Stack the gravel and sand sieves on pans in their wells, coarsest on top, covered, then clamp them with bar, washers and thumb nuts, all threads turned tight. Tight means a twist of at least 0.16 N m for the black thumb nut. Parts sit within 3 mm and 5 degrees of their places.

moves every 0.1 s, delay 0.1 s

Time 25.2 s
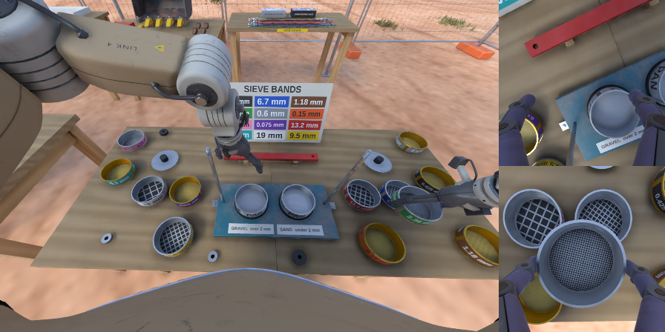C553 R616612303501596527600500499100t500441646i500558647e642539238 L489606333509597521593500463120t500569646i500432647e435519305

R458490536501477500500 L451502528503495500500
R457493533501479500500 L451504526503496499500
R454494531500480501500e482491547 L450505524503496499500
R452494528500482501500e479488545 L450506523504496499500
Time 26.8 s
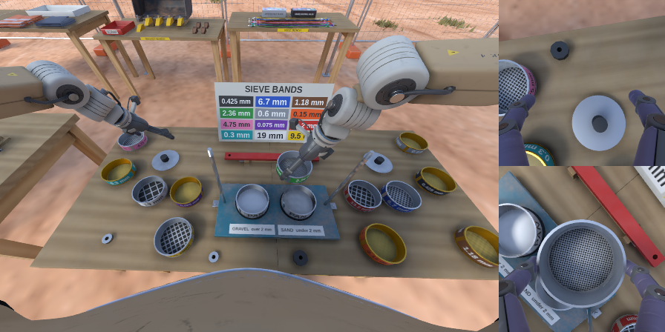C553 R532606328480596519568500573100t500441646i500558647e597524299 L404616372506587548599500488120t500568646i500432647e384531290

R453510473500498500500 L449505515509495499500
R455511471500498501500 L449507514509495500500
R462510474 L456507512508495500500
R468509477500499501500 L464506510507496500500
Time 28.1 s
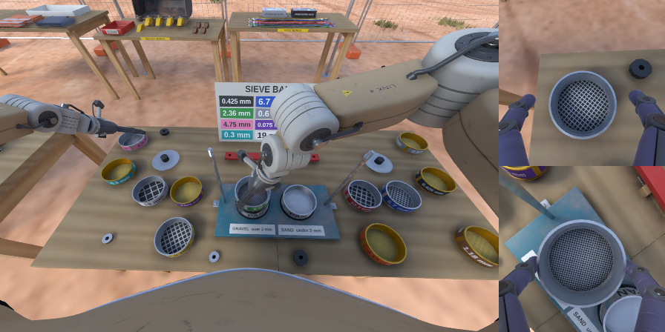C553 R503614310479596518565500576100t500441646i500558647e567529306 L371622383500577564600500499120t500568646i500432647e379543286

R503499499 L504497497
hold
hold
hold
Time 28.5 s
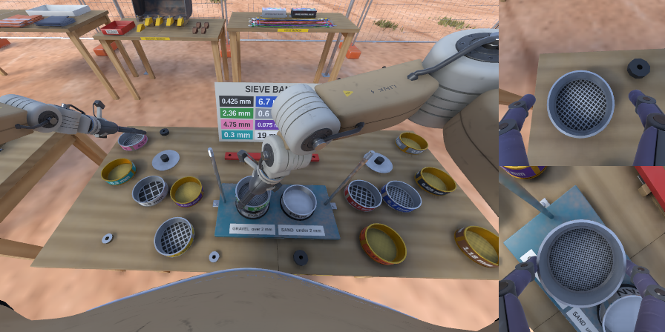C553 R503615310479596518565500576100t500441646i500558647e568529306 L372622382500577564600500499120t500568646i500432647e378543286

R501502498 L500509499
R501507498 L500519499
R501509499 L501520498
R501507499 L501514498
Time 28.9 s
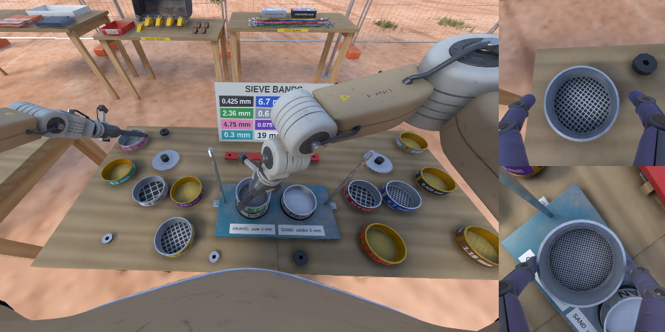C553 R503617310479596518565500576100t500441646i500558647e567531306 L371627383501577564600500499120t500568646i500432647e380546287

R501506498 L501509498
R501504498 L501505498
R500502499 L501502498
L501499498
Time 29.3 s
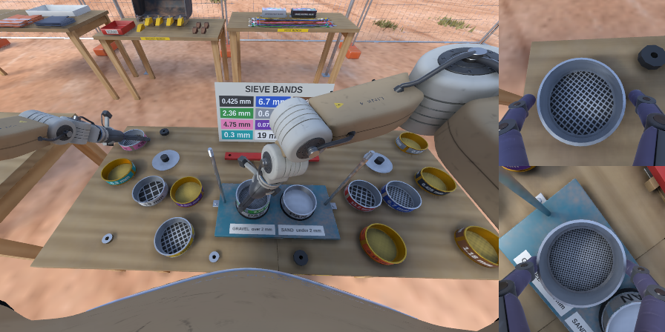C553 R503620310479596518565500576100t500441646i500558647e567533306 L371632382501577564600500499120t500568646i500432647e382550288

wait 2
Rt500510501i500484501 Lt500495500i500505500
Rt500501500i500500501 L501497498500501500500
Rt500498500i500502500 Li500505500
Rt500496500i500504500 Lt500498500i500504500
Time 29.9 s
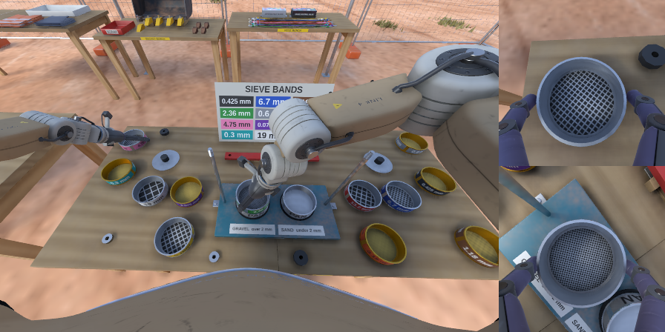C553 R503620310479596518565500576102t500440646i500559647e567533306 L371632383501577564600500498112t500565646i500436647e382550288

Rt500493500i500508500 Lt500498500i500504500
R501498498500501500500t500492500i500509500 Lt500498500i500504500
Rt500495500i500505500 Lt500497500i500499500
R501499499500500500500 Lt500497500
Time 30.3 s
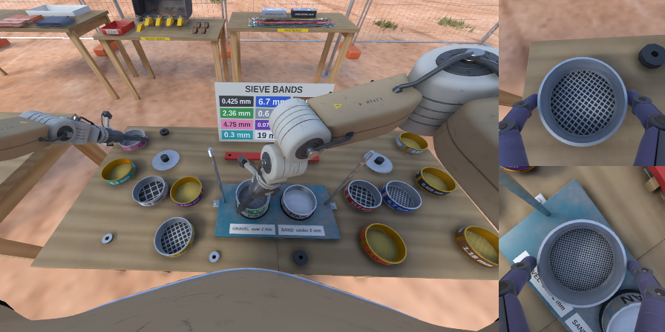C553 R503620310479596518565500576118t500433646i500567647e567533306 L371632383501577564600500498106t500562646i500440647e382550288

R501499499 Lt500495501i500510501
Rt500501500 Lt500488501i500523501
Lt500482501i500532500
Lt500481501i500529500
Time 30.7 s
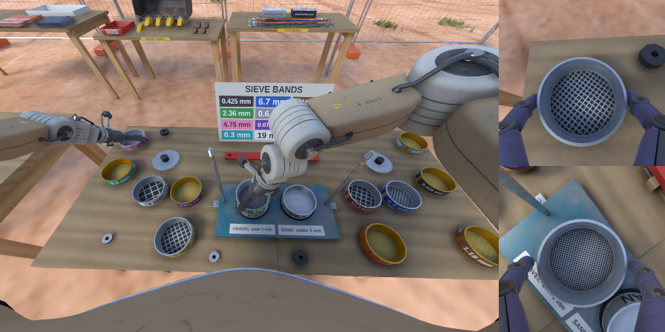C553 R503620310479596518565500576121t500431646i500569647e567533306 L371632383501577564600500498102t500560646i500441647e382550288

Lt500479501i500530500
R502497499 L502496498
R503490499500501500500 L504491498
R506481500499503499500 L508485497
R515475504498506498500e508482498 L516479495500501500500
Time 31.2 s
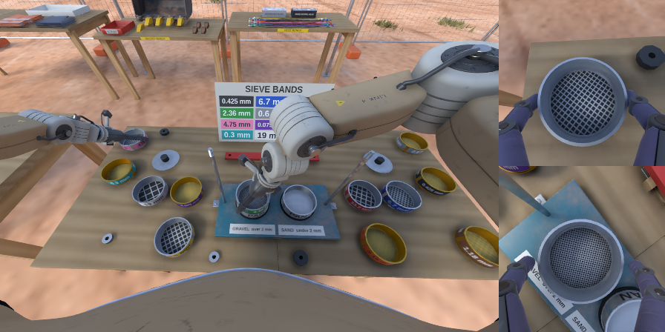C553 R504618310480596518566500575121t500432646i500569647e567532306 L372630382501577564600500498101t500559647i500442647e381549287

R526474508497510497500e515473496 L526476494500502500500
R537477511496513496500e522476495 L537475492500503500500
R546480514495515496500e527478493 L546475491500504500500
R550485515495515496500e530482492 L550478490500505500500
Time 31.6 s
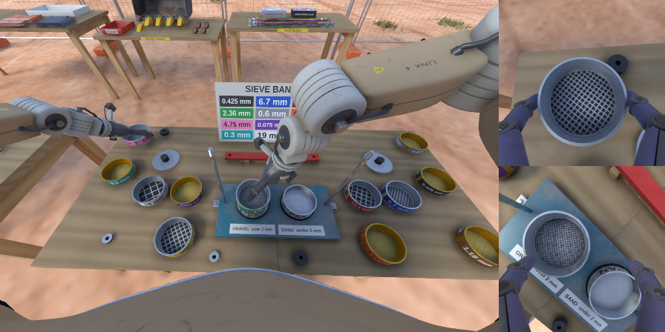C553 R516608315487598516577500564121t500432646i500569647e574522304 L384621380503577564600500495101t500559647i500442647e378542285

R551487515495515496500e530489492 L552480489500505499500
R551490514494515496500e529494492 L551482488500504499500
R552491514494515497500e528490489 L552481488500504500500
R552493513496515498500e527492488 L551482488500504500500
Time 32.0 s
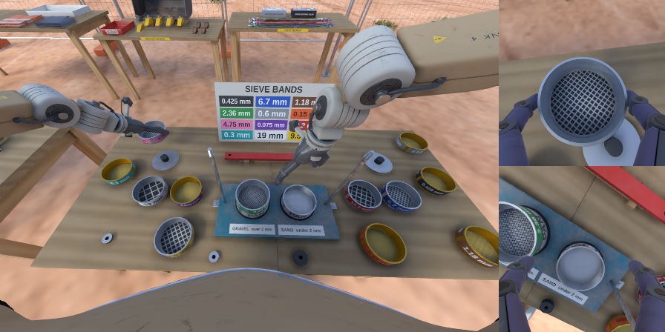C553 R537604321495599510589500545121t500432646i500569647e588515300 L405614376507576564599500489101t500559647i500442647e377537285

R552494511497515498500 L551482488500504500500
R554496509497515498500 L552481486500505500500e517489515
R554500506498516499500 L551481486499505500500e520488516
R553503502500516499500 L550482486499504499500e522489516
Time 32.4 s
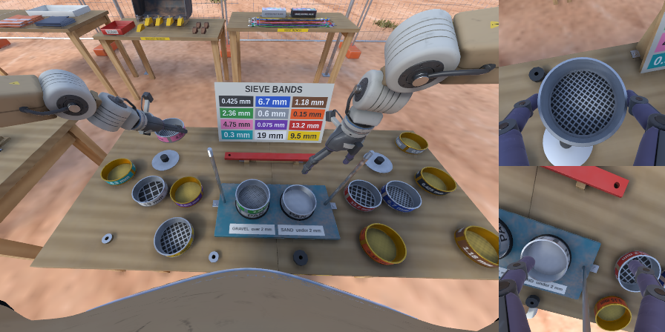C553 R559602326498600505597500525121t500432646i500569647e601513294 L427607371511576564598501482101t500559647i500442647e382532289

R554506499502517499500 L551483485500504499500
R553509496503516500500 L550483484500504500500
R552511493504516500500 L549483484500504500500
R551512491505516499500 L549484484500504500500
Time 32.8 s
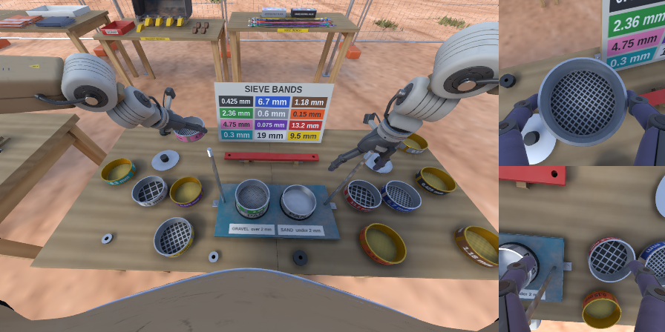C553 R582606326499600508600501500121t500432646i500569647e616517286 L448600365515576563597500477101t500559647i500442647e391527295

R551513490506517498500 L550485483500504500500
R549514489506516498500 L549486482500503500500
R548514488506516498500 L549487481499503500500
R547514487506516498500 L548489480499504500500
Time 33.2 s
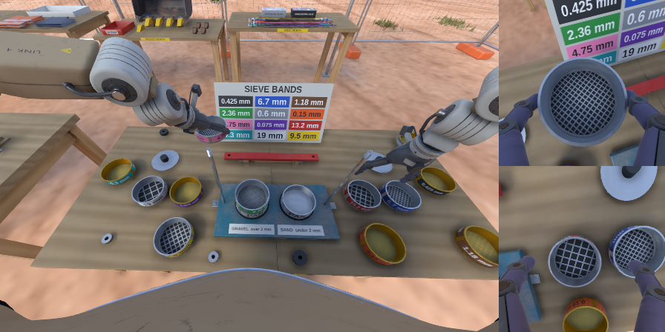C553 R604612323504599516597500476121t500432646i500569647e629524273 L469595359518576562596500472101t500559647i500442647e405522301

R546514486506515498500 L547490479500505500500e542493507
R541512487505514497500 L546492476500505500500e542492504
R535510489504512497500 L545494473500505500500
R526507492503509498500 L541498468500507499500
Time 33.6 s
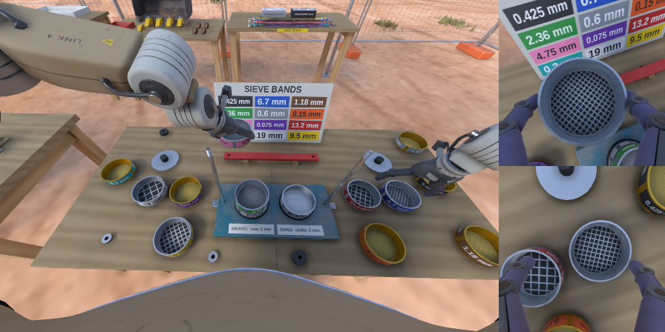C553 R623619318511597522590500456121t500432646i500569647e638531259 L490592350522577560594500465101t500559647i500442647e422517304

R517504495502506498500 L536503463500508499500
R508500497 L529509458500510500500
L520514455500511500500
L508518453500512500500
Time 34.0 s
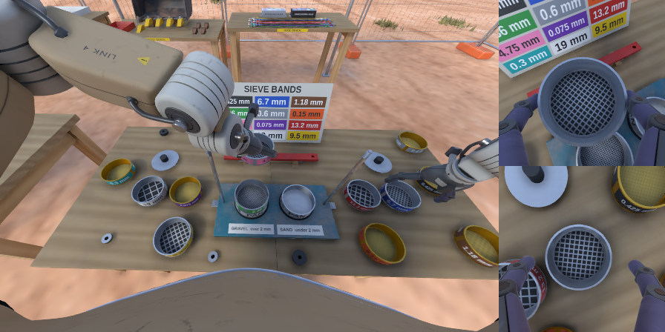C553 R630621317514596523586500449121t500432646i500569647e639534255 L505595334530577557589500454101t500559647i500442647e436517304

R498498499 L498521452500513500500
L491520458500512499500
L488517466499509500500
L488513476499507500500
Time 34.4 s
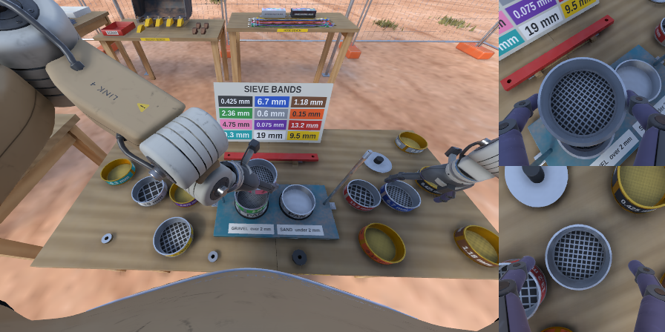C553 R629621317514596523586500449121t500432646i500569647e639534255 L504604316539576551579500439101t500560647i500442647e439521305

L490509484500505500500
L494504491
hold
L499498498
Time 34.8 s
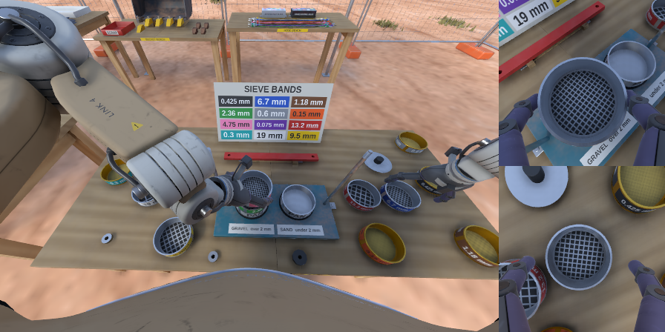C553 R630621317514596523586500449121t500432646i500569647e639534255 L502607310542576549576500435101t500559647i500442647e438524306

hold
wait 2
R498497499 L498498499
R497497499 L497498499
hold
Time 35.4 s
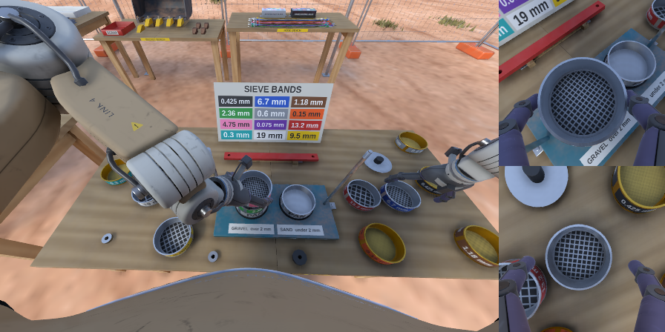C553 R629621317514596523586500449121t500432646i500569647e639534255 L501607310542576549576500435101t500559647i500442647e438524306

hold
hold
R499509499 L498503499
R498520499e499511506 L497508500
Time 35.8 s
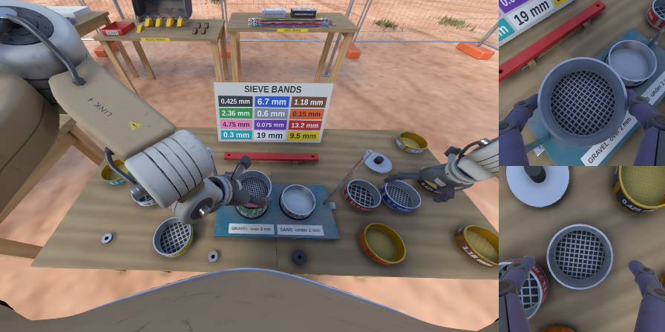C553 R629621317514596523586500449121t500432646i500569647e639534255 L501607310542576549576500435101t500559647i500442647e437524306

R498520500 L498509500
R499515500 L499507499
R499510499501500500500 L499505498
R499507498 L499504497
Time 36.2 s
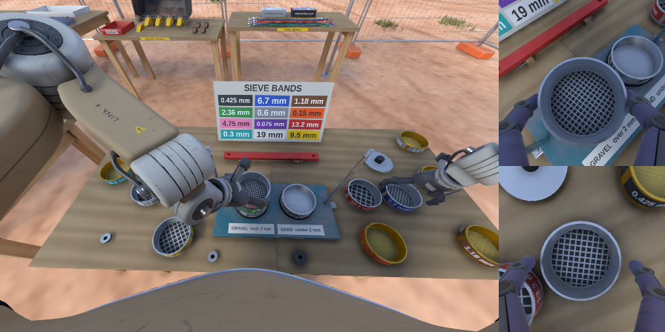C553 R629628317514596523586499449121t500432646i500569647e639536257 L501610311542576549576500435101t500559647i500442647e437527307

L499502498
R499499499
hold
L499498498
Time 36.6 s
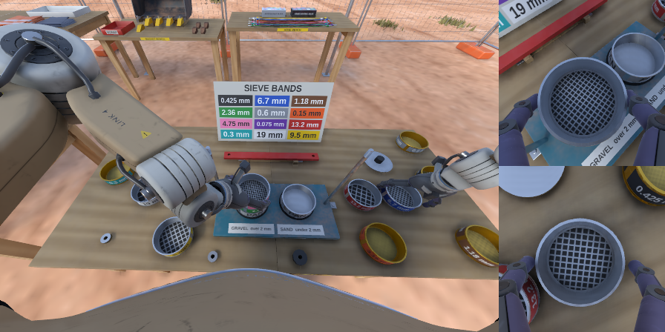C553 R629631317514596523586500449121t500432646i500569647e639537257 L501612311542576549576500435101t500559647i500442647e436529307

Rt500505500i500496499 Lt500485501i500523501
Lt500495501i500508501
Ri500496500 Lt500501500i500499500
Rt500502500i500495500 Lt500503500i500497500
Rt500502500i500495500 Lt500505500i500495500
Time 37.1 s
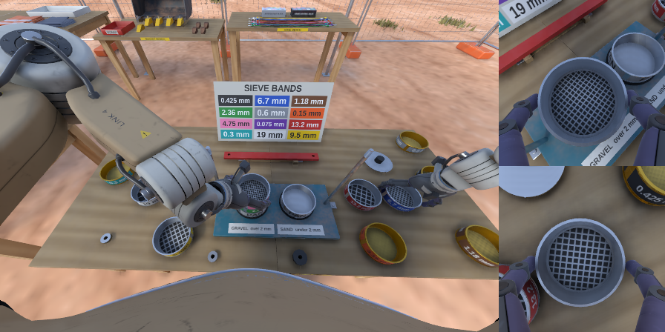C553 R629631317514596523586500449111t500437646i500564647e639537257 L501612310542576549576500435104t500561646i500441647e436529307

Rt500502500i500495500 Lt500508500i500491500
Rt500498500i500495500 Li500493500
Rt500499500i500499500 Lt500503500
Rt500507501i500489501
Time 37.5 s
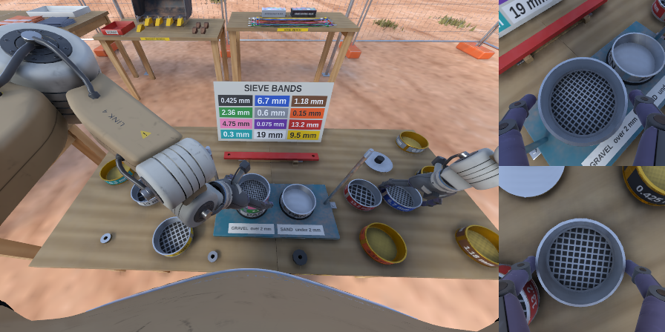C553 R629631317514596523586500449106t500436646i500559646e639537257 L501612310542576549576500435121t500569646i500432647e436529307

Rt500516502i500478501 Lt500499500
Rt500520502i500470500
hold
Rt500522501i500469499
hold
R499497499 L499497499
R499491499t500521501 L500489499499500501500
R498483500500499500500 L501479500499499501500
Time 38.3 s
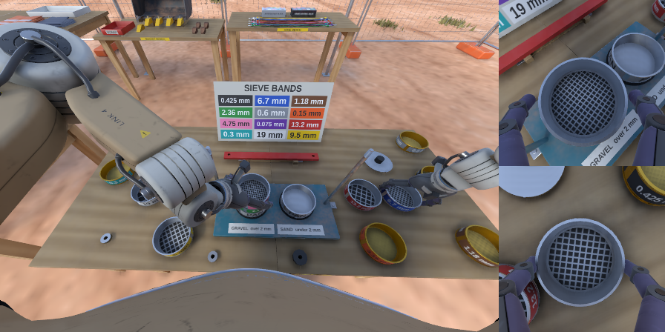C553 R629630317514596523586500449101t500439646i500557647e639537257 L500612311542577549576500435121t500568646i500432647e436529307

R495473501500498500500 L503468502498497502500
R491466503500497500500 L504461506496496504500e500465492
R482460507500494500500 L504455516494495505500e493464490
R473458511500491500500 L501454525492494506500
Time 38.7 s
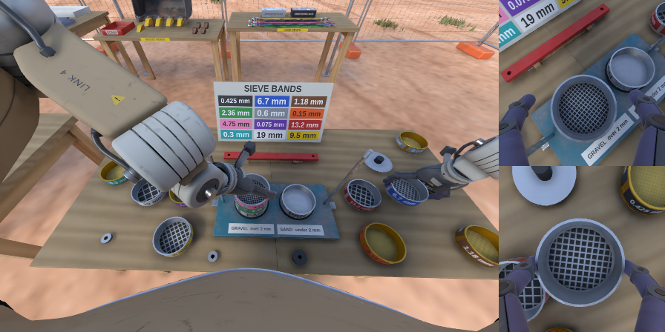C553 R626620318513596524588500452101t500439646i500556647e639535256 L502599313536581547579500438121t500568646i500432647e437518305

R465462514499490499500 L489462532492496506500
R458467516500488500500 L475471536493498505500
R454472516500487500500e483479528 L462485536494500503500
R453475514500486500500e480478528 L455496531496502502500
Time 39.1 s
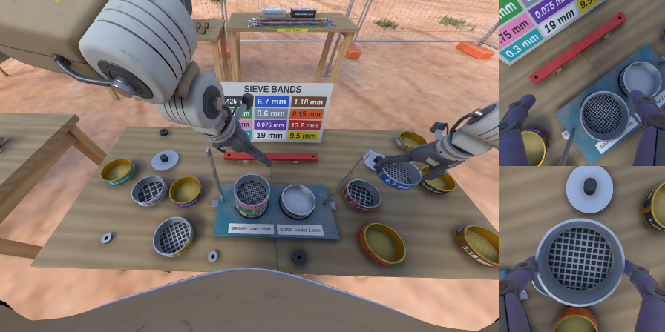C553 R611605325509596526595500467101t500439646i500556647e635527264 L496585327528588539582500442121t500568646i500432647e427508301

R450478512500485500500e477477528 L451506523498502502500
R449481510500484500500e475478526 L449515514499502502500
R448483508500484501500e474481525 L452524502499502501500
R447485505500485501500 L455532492499502501500
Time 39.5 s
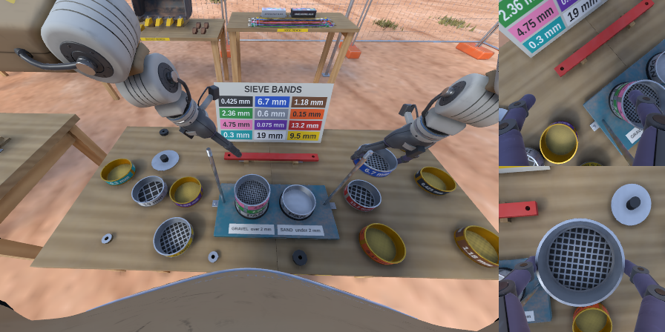C553 R590597330504596527599499489101t500439646i500556647e626517274 L475589336527590535580500440121t500568646i500432647e408512299

R447488501500485501500 L460534485500502501500
R447491498500485500500 L462537481500502501500
R446493496500486500500 L464537479499502500500
R446495494500487501500 L465535478499502501500
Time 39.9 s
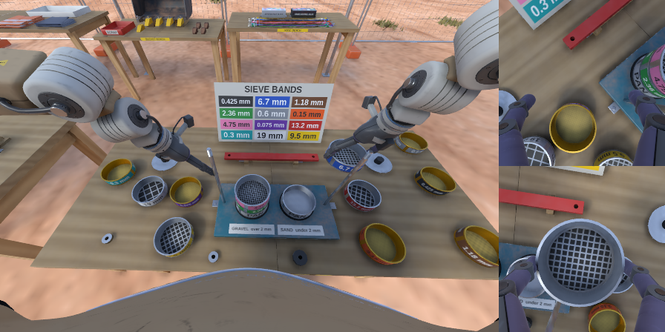C553 R568594330498596527599499511101t500439646i500556647e615511284 L459605330527590533578500437121t500568646i500432647e392523295

R447497490500487501500e466494519 L470531479499502501500
R448499487500487500500 L476526482
R449500485500487500500 L482519486499501501500
R449502484500487501500 L487513489
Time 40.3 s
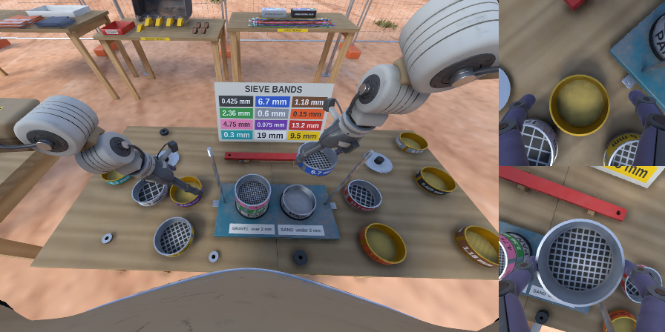C553 R545593326493596526595499530101t500439646i500556647e600507292 L447618322527591532576500435121t500568646i500432647e380533287

R451503483500487501500 L494506494
R451504481500487501500
R451504480500487501500
R451505480500487501500e458503507
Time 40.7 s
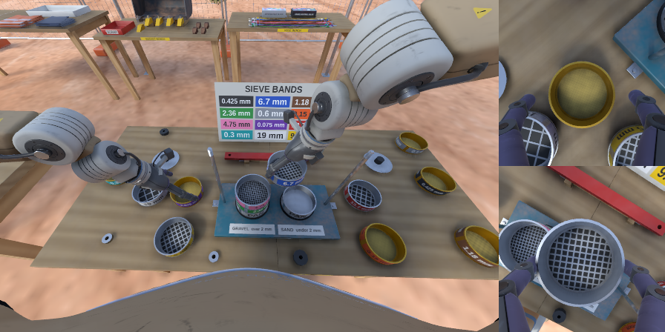C553 R524595319488596524588499547101t500439646i500556647e584507298 L444621320526591531576500435121t500568646i500432647e377536285

R457506481500488501500
R466505485500490501500
R475504489500493501500
R483503491500495500500
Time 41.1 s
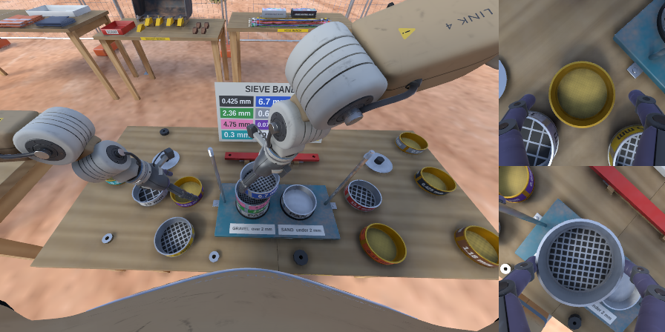C553 R506598312484596522579500561101t500439646i500556647e568508299 L444621320526591531576500435121t500568646i500432647e377536285

R492500495
hold
R501498499500500501500
hold
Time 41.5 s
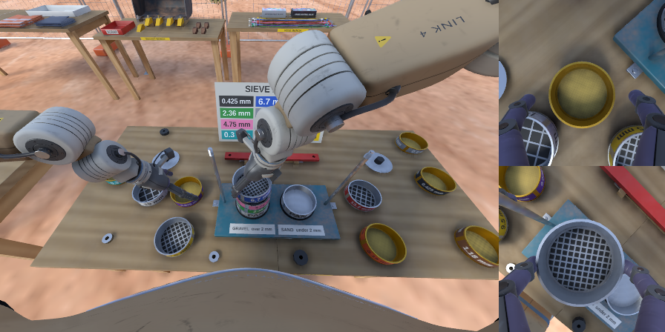C553 R503599310483596521577500563100t500439646i500556647e563509299 L444621320526591531576500435121t500568646i500432647e378536285

hold
hold
R502498499 L502498499
R504499499 L503498499
hold
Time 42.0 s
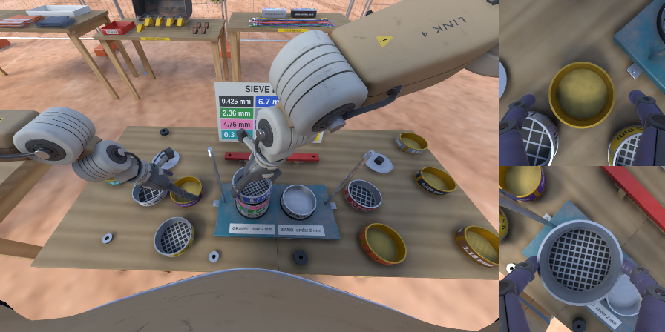C553 R503599310483596521577500563100t500440646i500556647e564509299 L445621320526591531576500435121t500568646i500432647e378536285

hold
hold
R501502500 L501509499
R501506501 L501520500
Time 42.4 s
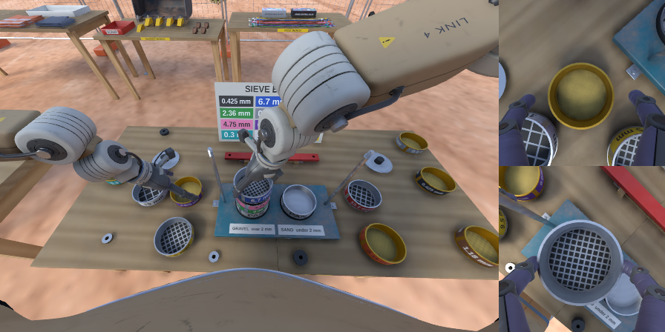C553 R503599310483596521577500563100t500440646i500556647e564509300 L445621320526591531576500435121t500568646i500432647e378536285

R501508500 L500521500
R501506499 L500515499e502512501
R501504499 L501510498e501506502
R501504499 L501506499e501506501
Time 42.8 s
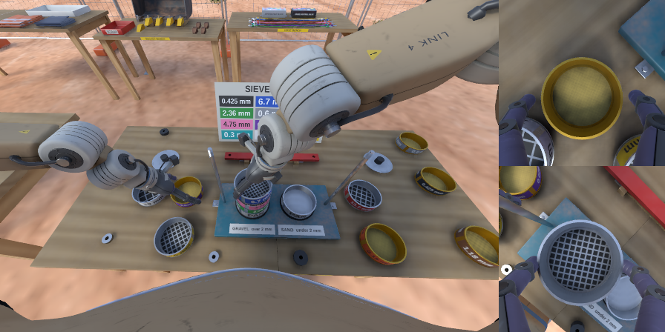C553 R503603311483596521577500563100t500440646i500556647e564511300 L445630320526592531576500435121t500568646i500432647e378541286

R501502499 L501502499
hold
hold
Rt500515501i500477500 Lt500496500i500505500
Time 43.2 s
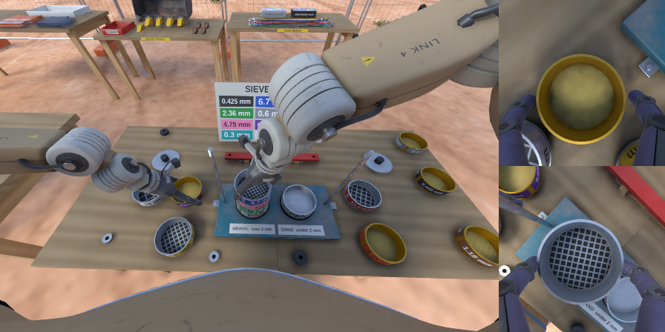C553 R503604311483596521577500563100t500440646i500556647e563512301 L445632320526591531576500435121t500568646i500432647e379542286

Rt500505501i500492501 L501498499500501500500
Rt500499500i500501500 Lt500496500i500504500
Rt500497500i500503500 Li500504500
Rt500495500i500505500 Lt500498500i500504500
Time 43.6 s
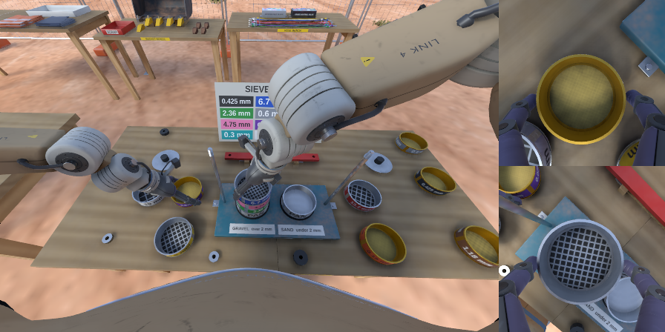C553 R503604311483596521577500563104t500438646i500558647e563512301 L445632320527591531575500434111t500564647i500437647e378542286

Rt500493500i500510500 Lt500498500i500504500
Lt500497500i500499500
Rt500498500i500505500 L501498499t500498500
Lt500495501i500511501
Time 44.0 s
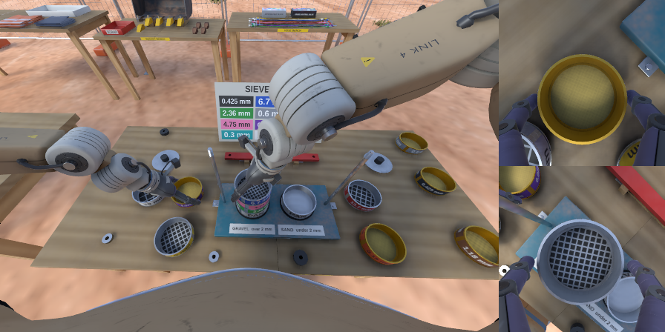C553 R503604311483596521577500563121t500431646i500568647e563512301 L445632320527591531575500434107t500562647i500438647e378542286

Lt500488501i500523501
Lt500481501i500531500
hold
Lt500479501i500530500
R501498499 L501497499
R501491499 L502491499
R502482499 L503484501500499500500
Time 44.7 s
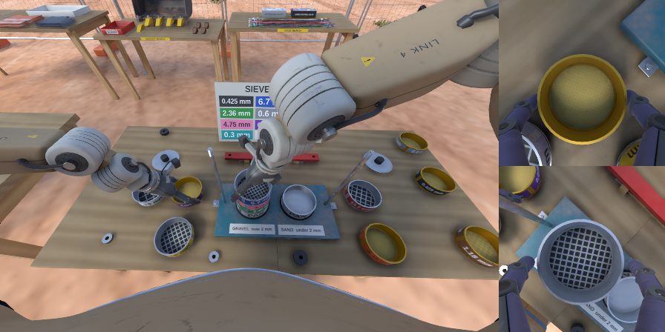C553 R503604311483596521577500563121t500431646i500568647e564512301 L445632320527591530575500434102t500560647i500442647e378542286

R508474499501500500500 L508477504
R514470499502500501500 L515470508
R523477500 L525466514500499500500
R528487500501500501500 L532465519
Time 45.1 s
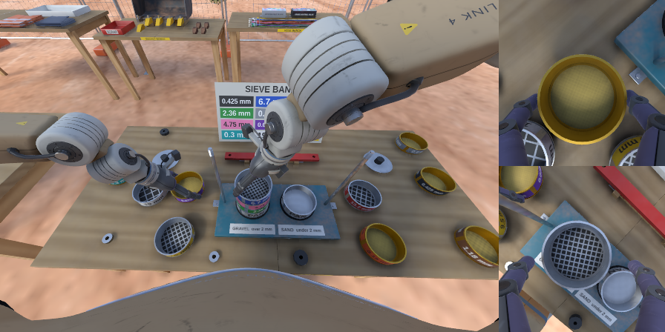C553 R506595311482596522577500563121t500431646i500568647e568506299 L448623322527591531576500435102t500560647i500441647e381537288

R522500500 L537465521
R512508500 L538464519
R504507499 L538464517e539477517
L539465515e540477514
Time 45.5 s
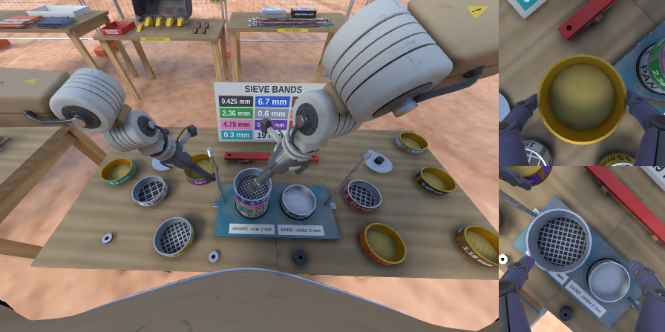C553 R514594312481595523577500563121t500431646i500568647e577506298 L462609331526591531577499436102t500560647i500441647e394528297

L540466513501500500500
L540467512
L539472510
L533481507501501500500
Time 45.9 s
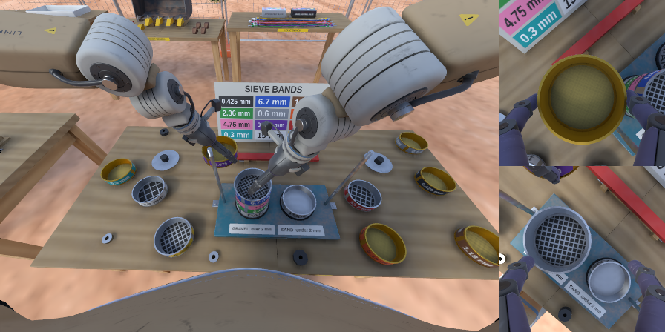C553 R514595311481596523577500563121t500431646i500568647e577506298 L479595338526591531577500436102t500560647i500441647e410517302

L526491505
L518499503
L510501501
hold
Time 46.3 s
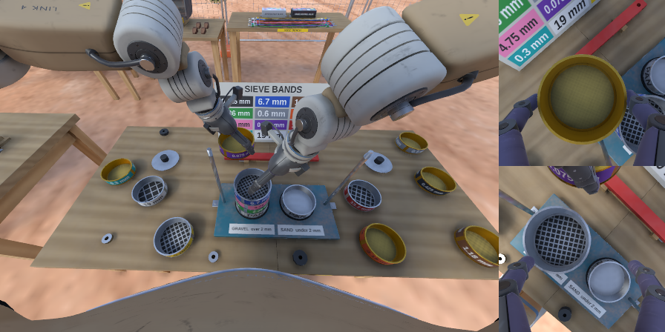C553 R514595312481595523577500563121t500431646i500568647e576506298 L490591340526591531576500435102t500560647i500441647e421515303

hold
hold
hold
hold
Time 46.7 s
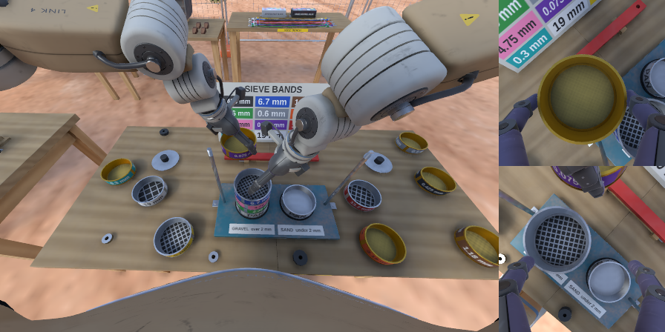C553 R514595311481595523577500563121t500431646i500568647e576506298 L491592341527591531576500435102t500560647i500441647e422515303

L499499499
R499498499
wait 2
L500498498
hold
B495495500
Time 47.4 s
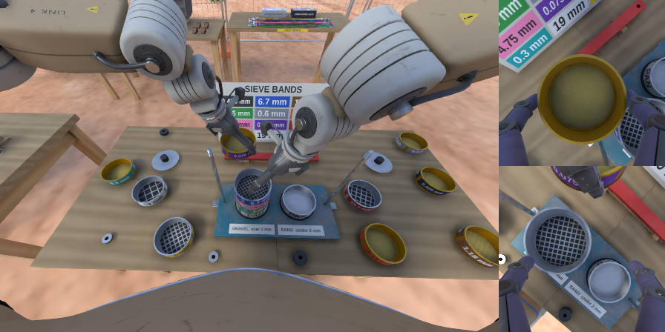C553 R514595312481595523577500563121t500431646i500568647e576506298 L491592341527591531576500435102t500560647i500441647e422516303

B487486500
B478477500
R504498496 B470469499
B463463499
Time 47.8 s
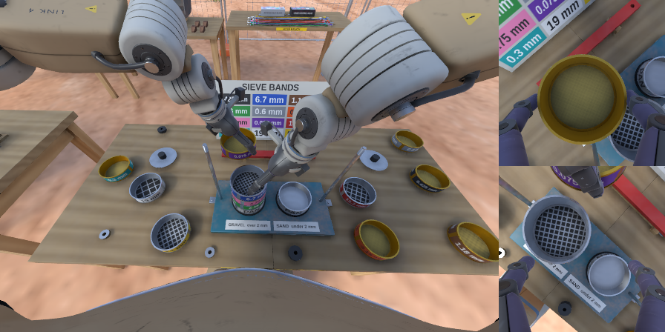C554 R515595311482596523577500563121t500431646i500568647e578506297 L491592340527591531576500435102t500560647i500441647e423515302

B460459500
L499499500499500500500 B459458500
B460459499
B463463499
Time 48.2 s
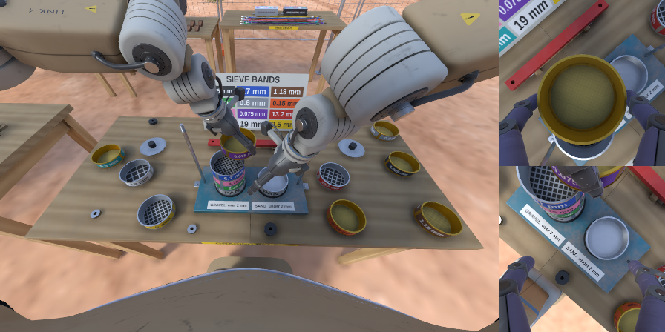C553 R514595311481595523577500563121t500431646i500568647e576506298 L491592340527591531576500435102t500560647i500441647e422515304

B469468499
B477476500
B487486500
hold
